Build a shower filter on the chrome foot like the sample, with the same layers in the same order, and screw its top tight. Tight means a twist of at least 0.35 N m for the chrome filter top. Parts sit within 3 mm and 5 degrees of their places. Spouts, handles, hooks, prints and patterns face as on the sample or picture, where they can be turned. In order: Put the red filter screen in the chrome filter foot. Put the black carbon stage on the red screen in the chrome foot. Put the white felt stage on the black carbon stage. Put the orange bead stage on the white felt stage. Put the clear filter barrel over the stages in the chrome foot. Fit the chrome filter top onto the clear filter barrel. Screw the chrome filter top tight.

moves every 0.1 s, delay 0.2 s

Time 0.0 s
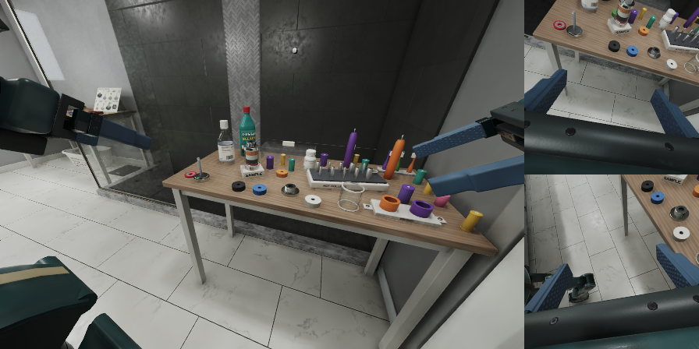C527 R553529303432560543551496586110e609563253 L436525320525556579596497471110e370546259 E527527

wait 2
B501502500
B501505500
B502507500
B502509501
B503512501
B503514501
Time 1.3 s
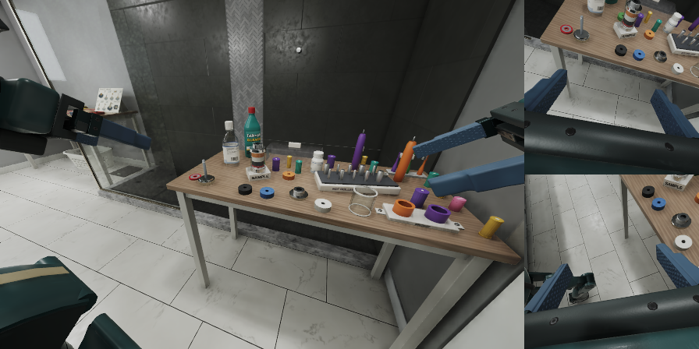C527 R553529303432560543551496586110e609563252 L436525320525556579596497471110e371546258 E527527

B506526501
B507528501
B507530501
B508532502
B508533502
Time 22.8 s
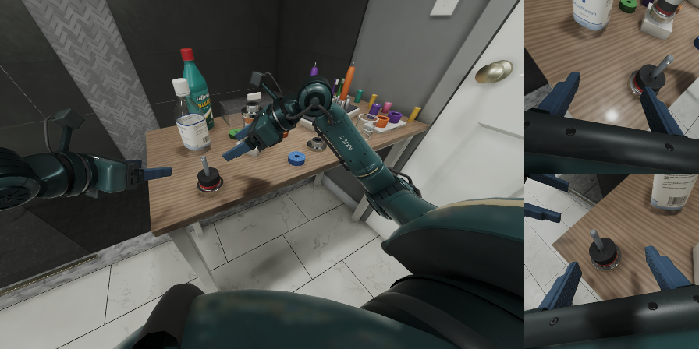C542 R482562342421560515518500598084e575582314 L432569327527557577594500467080e371564232 E477542

R555499524500513500500e535497477
R555502525500517500500
R555505526500519500500
R555506526500519501500e526500472
R555508526500519501500e519505473
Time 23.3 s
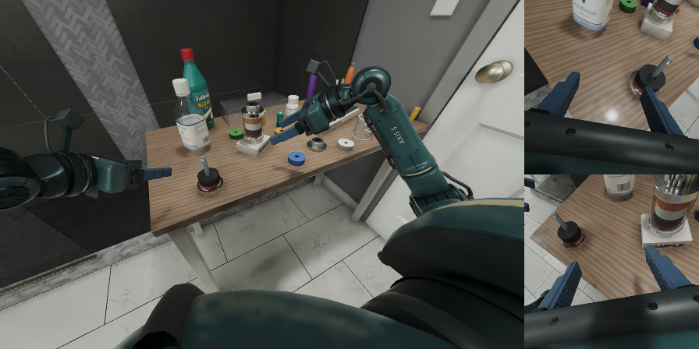C542 R510560353425560528535500594084e594578303 L432569327527557577594500467080e370564232 E477542

R555509526500519500500e514507476
R555511526501519500500e510508478
R555512527501519500500e506510481
R555514527500520500500e502511485
R554515527500520500500
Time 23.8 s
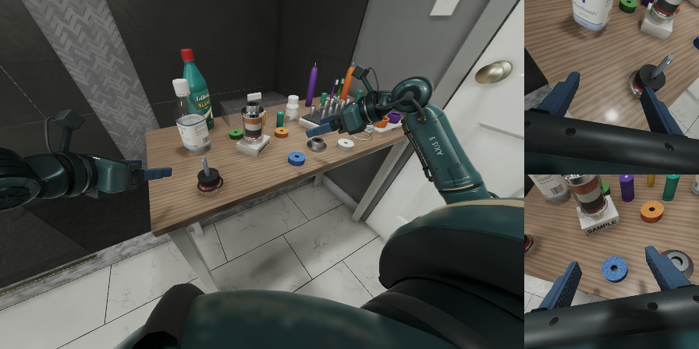C542 R539564366438558552564500577084e604581290 L432569327527557577594500467080e371564232 E477542

R553517526500519500500
R551520526500519500500
R546522525500518500500
R538522522500516500500
R524521517500512500500
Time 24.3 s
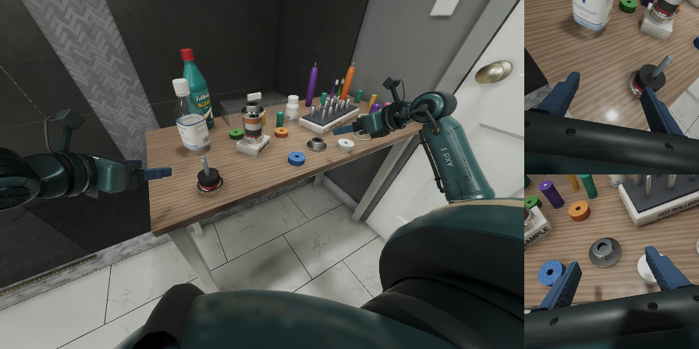C542 R568571380459558570586500550084e605585283 L432569327527557577594500467080e370564232 E477542

R512518512500508500500
R504511507
hold
R500500500
hold
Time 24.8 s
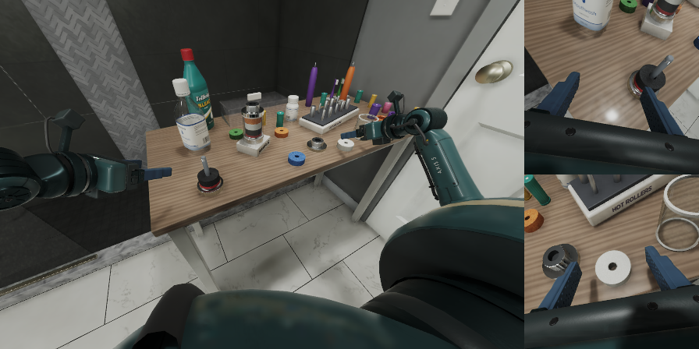C542 R579581388473558577594500534084e604588282 L432569327527557577594500467080e371564232 E477542

R499502500500501500500
R496509502
R493517505
R493522507
R495521508501500500500e491510500
R497518507
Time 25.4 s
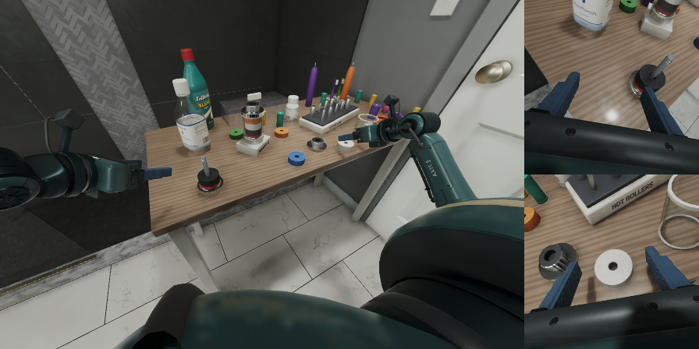C542 R578584389473558577595500533084e603590281 L432569327527557577594500467080e371564232 E477542

R498514505
hold
R500502501
R500500500
hold
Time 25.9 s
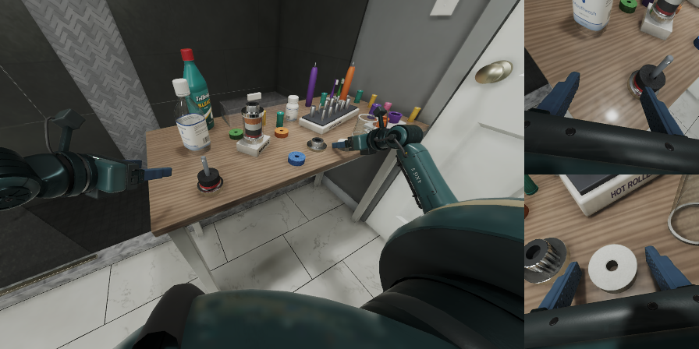C542 R576592392473557578595500533084e600593281 L432569327527557577594500467080e371564232 E477542

R500500500500500500462
hold
hold
hold
hold
hold
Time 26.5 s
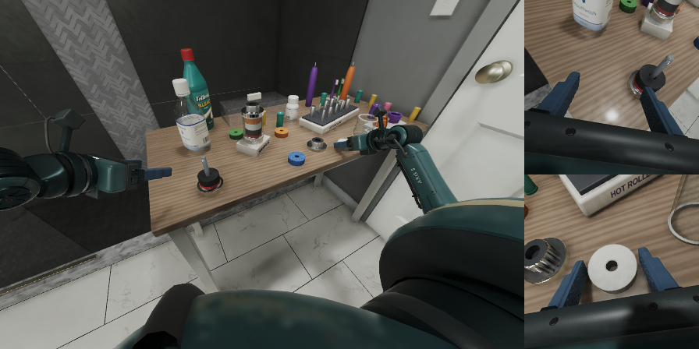C542 R576593392473557578595500533063e600593281 L432569327527557577594500467080e371564232 E477542

R500498499
R498488497500498500500
R494477492500496500500
R484472480500491500500
R473473468500487500500
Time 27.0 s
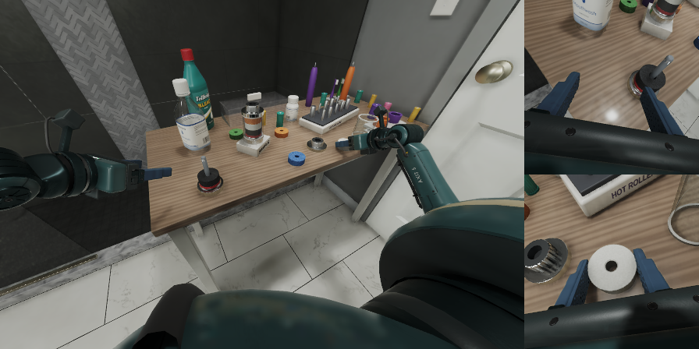C542 R576591391473557577594500533056e600592282 L432569327527557577594500467080e370564232 E477542

R465476462500485500500
R460478462499485500500e501501496
R457481464499485500500e499501500
R454482466500484501500e500498503
R452484468500484501500e501495507
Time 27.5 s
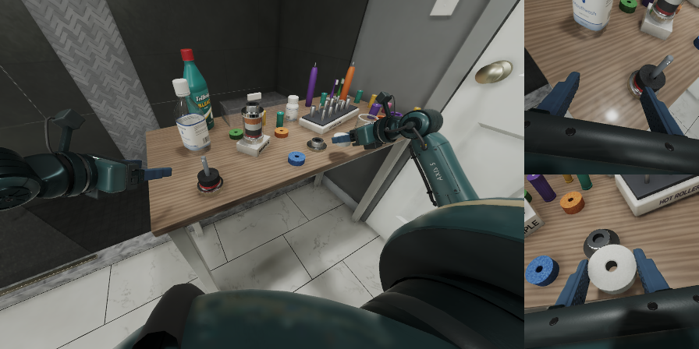C542 R562578376457557570585499553056e603590279 L432569327527557577594500467080e371564232 E477542

R451484470500484500500e500493512
R449485472500484500500
R448486474500485500500
R447487478500485500500
R446487480500484501500
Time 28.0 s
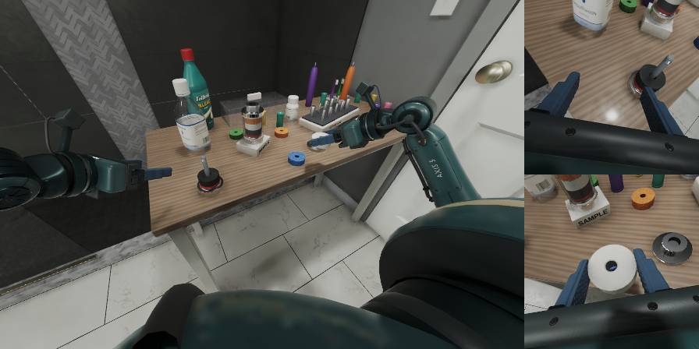C542 R537569360440558555567500574056e603587284 L432569327527557577594500467080e371564232 E477542

R445488483500484501500
R444489485500484501500e472495536
R443490488500485500500e461500538
R442492490500485500500
R446494492500486500500
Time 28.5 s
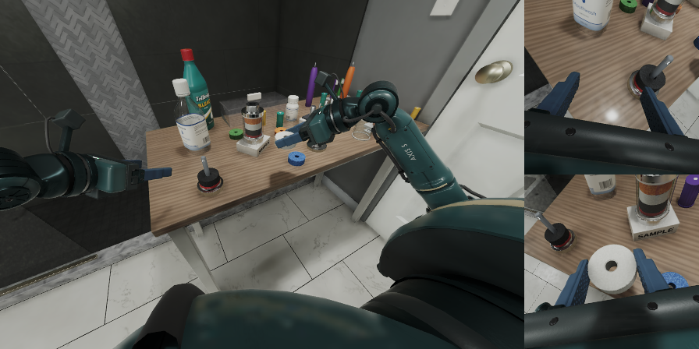C542 R508563350427558536545500590056e596581300 L432569327527557577594500467080e371564232 E477542

R452497493500487501500
R461500494501490501500
R472503494500493500500
R485502496500496500500
R495501499
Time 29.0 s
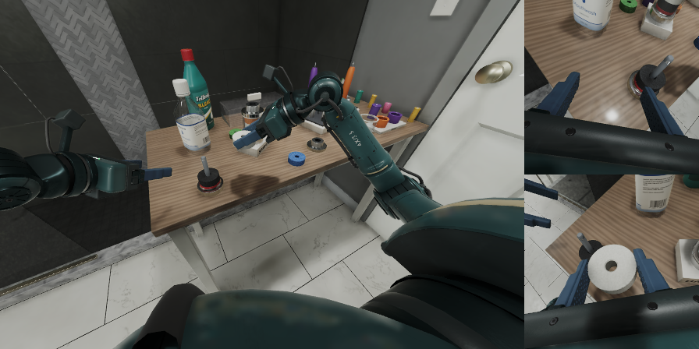C542 R482561346420558518522500598056e576581314 L432569327527557577594500467080e371564232 E477542

hold
hold
hold
R490498496
R478497492
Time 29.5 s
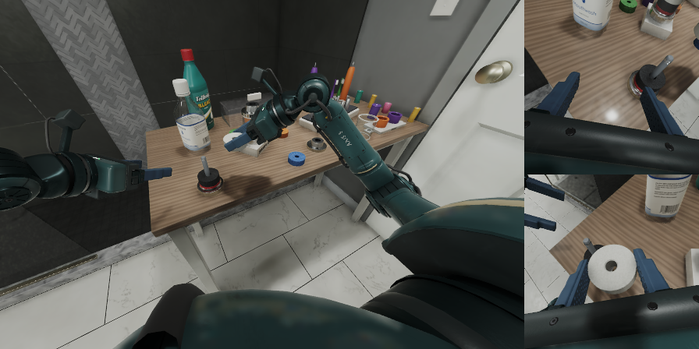C542 R478562345420558515519500598056e572581315 L432569327527557577594500467080e371564232 E477542

R469496488
R466497488
R469499489
R475502491
R484506494
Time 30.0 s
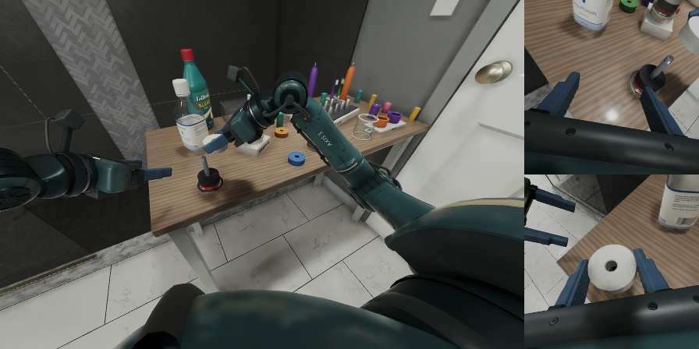C542 R465561341420558515519500598056e563581319 L432569327527557577594500467080e371564232 E477542

R491508496
R496509498
R499508499
R500508500
R500510500
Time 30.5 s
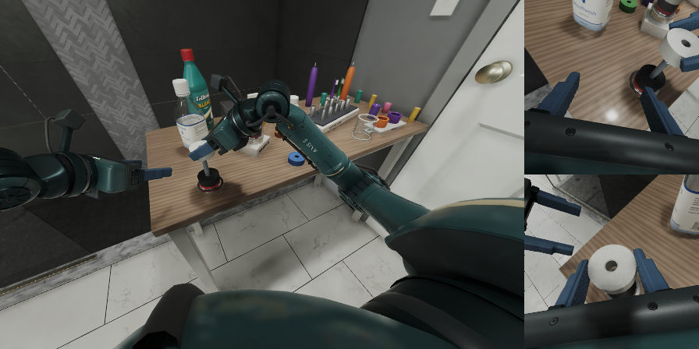C542 R459564338420558515519500598056e557582319 L432569327527557577594500467080e371564232 E477542

R500517500e504512492
R501525500e506516489
R500527500
R500524500
R501519500
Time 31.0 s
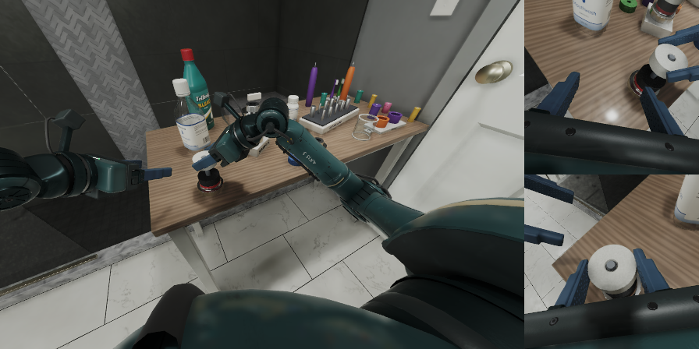C542 R459573338420558515519500598056e559587316 L432569327527557577594500467080e371564232 E477542

R501514500
hold
R500502501
hold
hold
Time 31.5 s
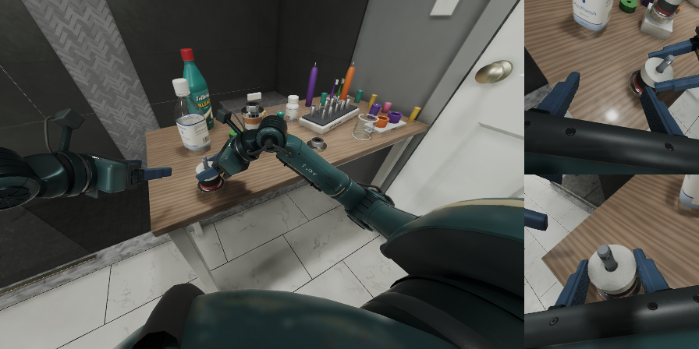C542 R459580338420558515519500598056e562591312 L432569327527557577594500467080e371564232 E477542

R500500500500500500524
hold
hold
hold
hold
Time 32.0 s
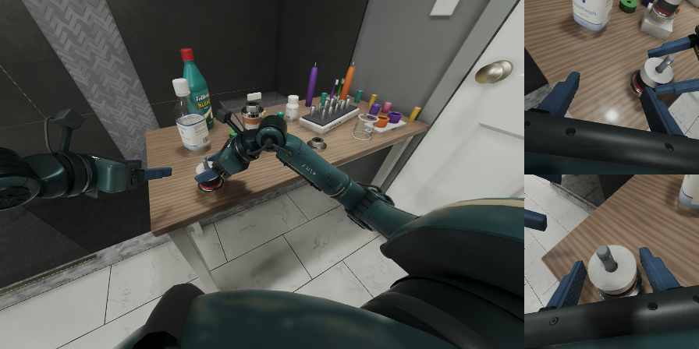C542 R459580338420558515519500598075e562591312 L432569327527557577594500467080e371564232 E477542

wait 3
R510490498500500500504
R520479497
R525465499
R526457502
R533458508
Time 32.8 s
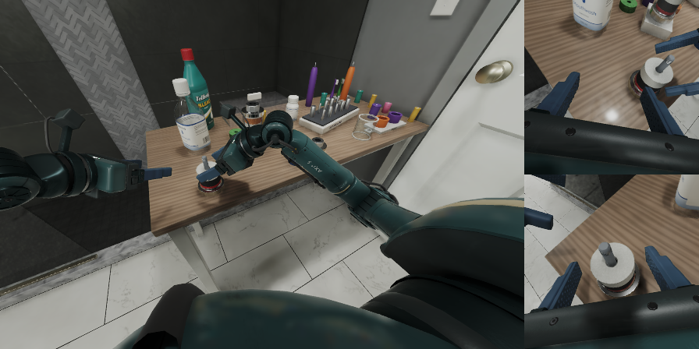C542 R463576337420558515519500598084e564589313 L432569327527557577594500467080e371564232 E477542

R541467515
R546478523500503500500
R547487530500507500500e530493491
R546496536500512501500
R544502541500516501500
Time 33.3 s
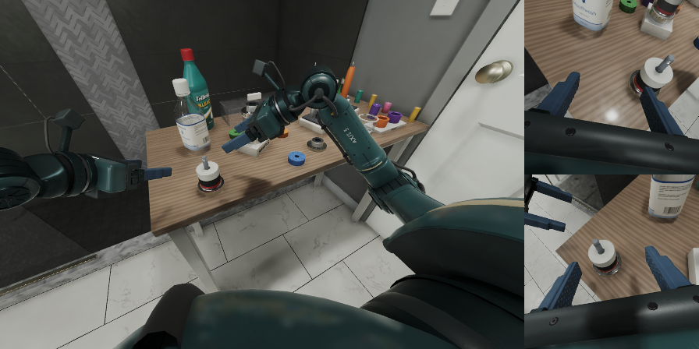C542 R482557343420558517520500598084e575578316 L432569327527557577594500467080e370564232 E477542

R541507545501518500500
R538511548501518500500
R533514550500518501500
R529516552500519501500
R525518553501519500500
